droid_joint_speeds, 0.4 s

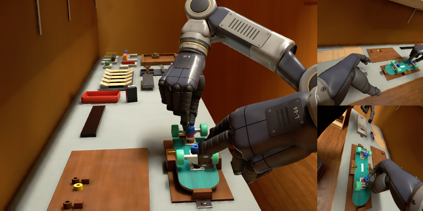R joints -21 40 46 87 11 -114 -83, 500 -162 65, 1 0 -100, 34 94 0, 2, tips 14 35 123, 16 60 125, 7 45 63, -10 43 56, -22 41 51. L joints -97 5 122 126 43 -90 11, 407 153 121, 10 -70 -70, -99 -14 0, 91, tips 15 6 124, 24 -100 125, 6 -101 125, -10 -40 66, -21 -39 59. Torso joints 560. Base. Camera 459 704 331, 11 -96 -26, -99 -11 -3

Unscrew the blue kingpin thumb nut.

[0.96, -0.09, -1.46, -0.32, 0.96, -0.03, 0.11, 1.00, -0.001, 0.001, 0.000, -0.001, 0.003, 0.001, 0.000, 0.000, 0.000, 0.000, 0.000, 0.003, 0.000, 0.000, 0.000, 0.00, -0.02, -0.01, 0.00, 0.01, 0.00, 0.02, 0.05, 0.000, 0.000, 0.000, 0.000, 0.000, 0.000, 0.000, 0.000, 0.000, 0.000, 0.000, 0.000, 0.000, 0.000, 0.000, -0.003, 0.000, 0.000, 0.000]
